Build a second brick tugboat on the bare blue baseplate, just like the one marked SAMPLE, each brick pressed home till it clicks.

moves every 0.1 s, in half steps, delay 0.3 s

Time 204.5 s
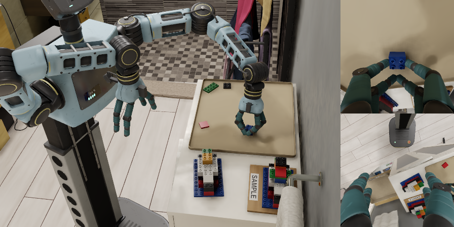C540 R459695479500600500555500583112t519434631i519566631m481566631r481434631e391627446 L549758526490597477591500459026t519521630i519479630m481494629r481504629e513684600

L492418491500494500500t500471485
L484408483500492500500e498464501
L473406468500490500500e499460492
L461414449500488500500
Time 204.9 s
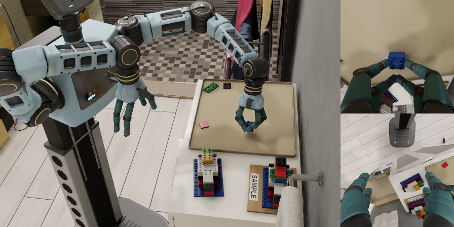C540 R459695479500600500555500583112t519434631i519566631m481566631r481434631e391627446 L549752526490597477591500459024t519520629i519479630m481494629r481503629e513682601

L447426431501484502500
L433440413501480502500
L423456400500478500500
L416470390500476500500
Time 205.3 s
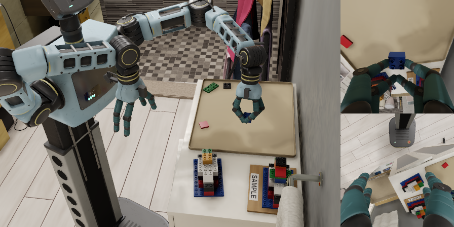C540 R459695480500600500555500583112t519434631i519566631m481566631r481434631e391628446 L545738521492597476594499465024t519520629i519479630m481494629r481503629e513676601

L412482385500476500500
L411490384500476500500e499474405
L412496385500478500500
L413500387500480500500
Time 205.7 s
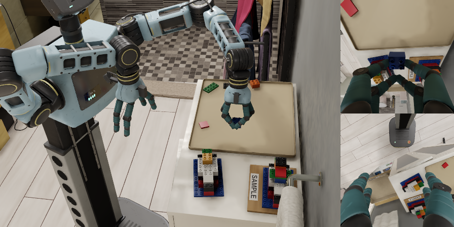C540 R459695479500600500555500583112t519434631i519566631m481566631r481434631e391628446 L534731505495597476597500477024t519520629i519479630m481494629r481503629e514672592

L418504394500482500500
L424510404498486501500
L437516418498488501500
L449522437497490499500
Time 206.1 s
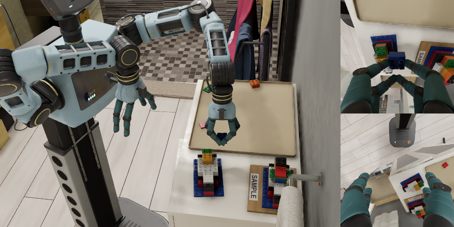C540 R459695479500600500555500583112t519434631i519566631m481566631r481434631e391628446 L520731486498597476599500489024t519520629i519479630m481494629r481503629e513668577

L465524458
L480524478
L490518491
hold
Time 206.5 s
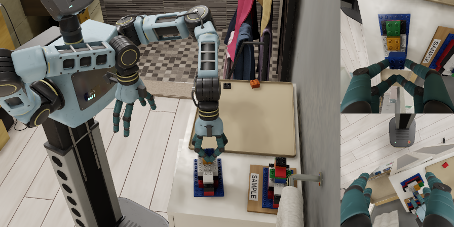C540 R458695479500600500555500583112t519434631i519566631m481566631r481434631e391628446 L511734472499597476600500496024t519520629i519479630m481494629r481503629e510668563

hold
hold
hold
hold
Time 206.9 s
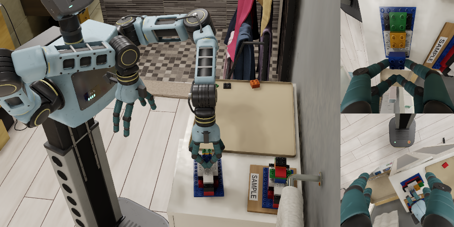C540 R459695479500600500555500583112t519434631i519566631m481566631r481434631e391628446 L509736470500597475600499496024t519520629i519479630m481494629r481503629e509670559

hold
hold
L500500504
hold
Lt500471486i500546468
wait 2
L501502502502502504500
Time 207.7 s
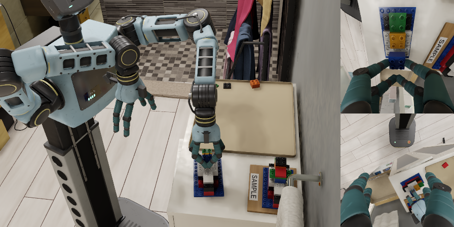C540 R458695479500600500555500583112t519434631i519566631m481566631r481434631e391628446 L509737471500597475600499496024t519520629i519479630m481494629r481503629e510670560

L502508504503502507500
L502516504503502507500
L499522503
L499522503
L500520504
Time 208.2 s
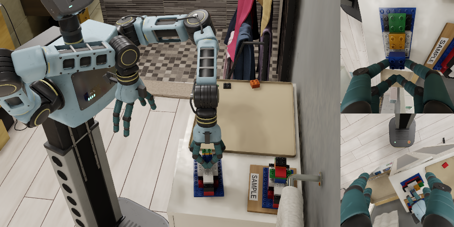C540 R458695479500600500555500583112t519434631i519566631m481566631r481434631e391628446 L510737471497597476600502496024t519520629i519479630m481494629r481503629e510670560

L498514505
L498510505
hold
hold
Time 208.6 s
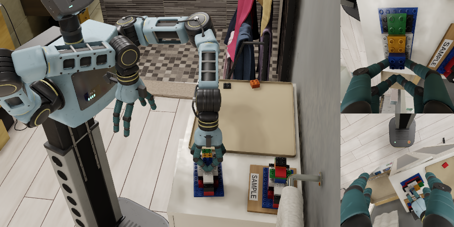C540 R459695479500600500555500583112t519434631i519566631m481566631r481434631e391628446 L510741471496597477600503495024t519520629i519479630m481494629r481503629e510673559

hold
L499500503
hold
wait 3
L497502503
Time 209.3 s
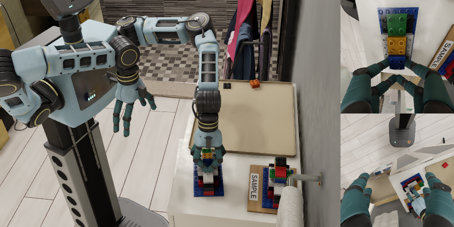C540 R458695479500600500555500583112t519434631i519566631m481566631r481434631e391628446 L510742471496597477600503495024t519520629i519479630m481494629r481503629e510673559

hold
L497506503
L498510501
L498516501
L498520501i501546467
L497526499
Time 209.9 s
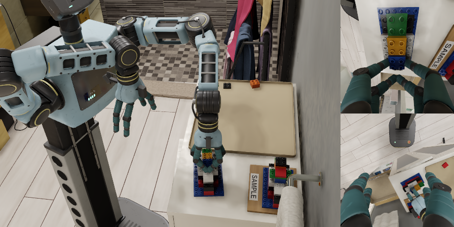C540 R458695479500600500555500583112t519434631i519566631m481566631r481434631e391628446 L509743471496597477600503495024t519520629i519479630m481494629r481503629e510673559

L497524499
hold
L499520498t500470485i500544470
hold
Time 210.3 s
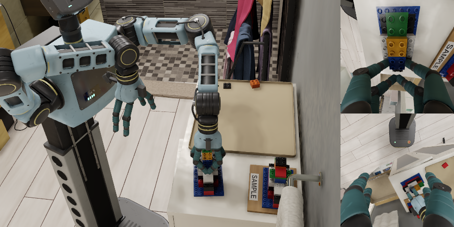C540 R458695479500600500555500583112t519434631i519566631m481566631r481434631e391628446 L509744471496597477600503495024t519520629i519479630m481494629r481503629e510674559

L499520498500500500500
hold
hold
L498510501t500484494i500526489m500522487r500479486
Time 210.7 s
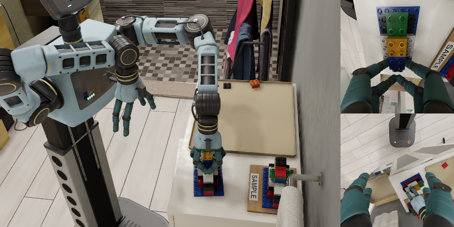C540 R458695480500600500555500583112t519434631i519566631m481566631r481434631e391628446 L509744471496597477600503495024t519520629i519479630m481494629r481503629e510674558

L499502503t500501500i500501500m500501500r500501500
L499500503t500502500i500498500m500498500r500502500
Lt500504500i500496500m500496500r500504500
Lt500508501i500493501m500487501r500512501
L497496503t500510501i500492500m500484501r500518501
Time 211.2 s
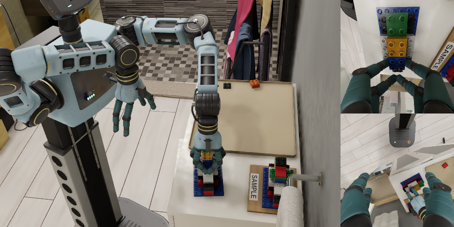C540 R458695479500600500555500583112t519434631i519566631m481566631r481434631e391628446 L509744471497597478600502495026t519521629i519478630m481493629r481504629e510674558

L498486501t500511502i500496500m500486501r500517501
L499476503t500502502i500501501m500491501r500511501
L499464507t500496501
L499456518i500504500m500503500r500497500
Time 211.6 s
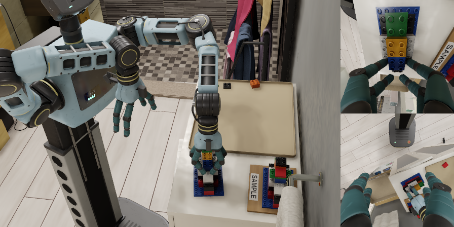C540 R459695479500600500555500583112t519434631i519566631m481566631r481434631e390628446 L510745471496597477600503495040t519528630i519472631m481483630r481515630e510674559

L501458543t500495500i500505500r500496500
L505464574t500495500i500505500m500504500
L508474605t500495500i500505500
L512482630t500497499i500504499m500504499r500496499e517482626
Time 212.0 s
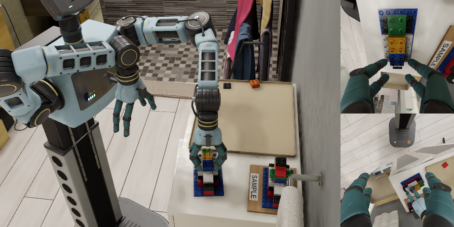C540 R459695479500600500555500583112t519434631i519566631m481566631r481434631e390628446 L510740472496597477600503495040t519529631i519472631m481475631r481525631e510672560

L511490643500500500500t500489497i500516495m500516495r500484495e509488639
L512496649t500495499i500507499m500506499r500494499e499496646
L510498650500500500500t500490498i500514496m500512496r500488496
L510500650t500504502i500493503m500491503r500509503
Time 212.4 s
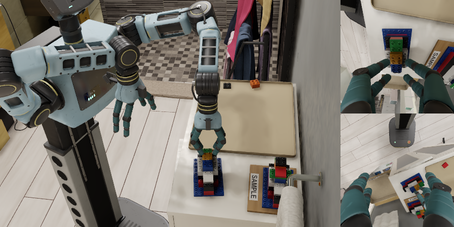C540 R458695479500600500555500583112t519434631i519566631m481566631r481434631e390628446 L511735483497597477600502495030t519524631i519477631m481479631r481522631e513668575

L510500650
L510502650i500490503m500490503r500510503
L510502650500500500500
L510502650i500498500
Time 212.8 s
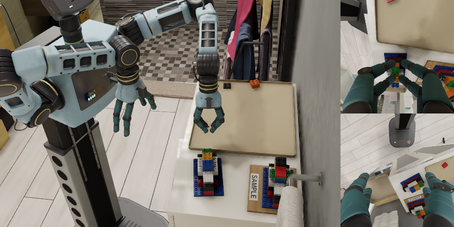C540 R459695479500600500555500583112t519434631i519566631m481566631r481434631e390628446 L513734510498597475600501496010t519515630i519489629m481489628r481511628e512669599

L510502650
L510504650502500499500
L509506648
L509510648502500499500
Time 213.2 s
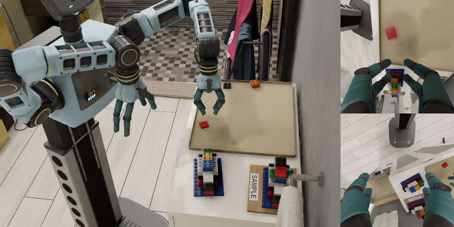C540 R459695479500600500555500583112t519434631i519566631m481566631r481434631e391628446 L515734534498597474600501496025t519521631i519480631m481480631r481521631e502676623

L512514649e381570568
L511520648502500499500
L510528646
L508536640
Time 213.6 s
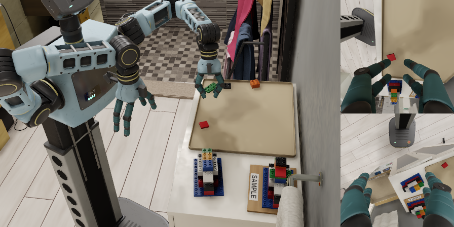C540 R459695480500600500555500583112t519434631i519566631m481566631r481434631e391628446 L517735554498597474600501496025t519521631i519479631m481479631r481521631e485687640

L506546626e410534519
L504552607502500499500e427524512
L503558579e447516508
L500558552e467510503
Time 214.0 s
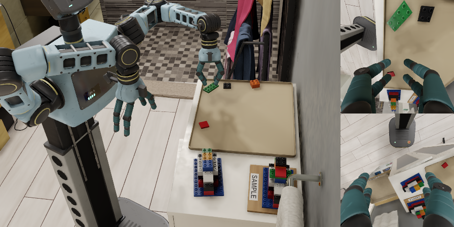C540 R459695480500600500555500583112t519434631i519566631m481566631r481434631e391628446 L519739580499596473600500496025t519521631i519479631m481479631r481521631e466696648

L499546529
L497534514
L498518505
hold
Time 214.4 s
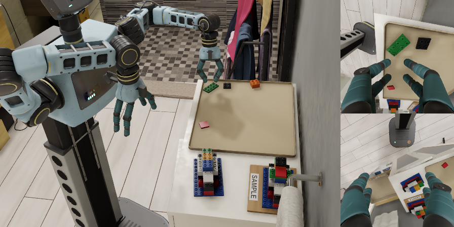C540 R459695480500600500555500583112t519434631i519566631m481566631r481434631e391628446 L520748595499596473600500496025t519521631i519479631m481479631r481521631e456700650

hold
hold
hold
hold
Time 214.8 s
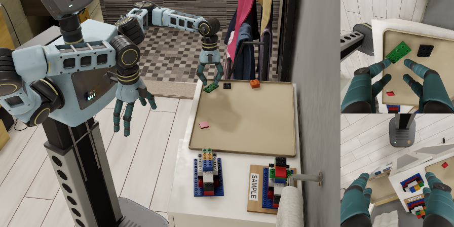C540 R459695479500600500555500583112t519434631i519566631m481566631r481434631e391628446 L520752597499597474600500496025t519521631i519479631m481479631r481521631e455700650

hold
L497498497
L496498495
hold
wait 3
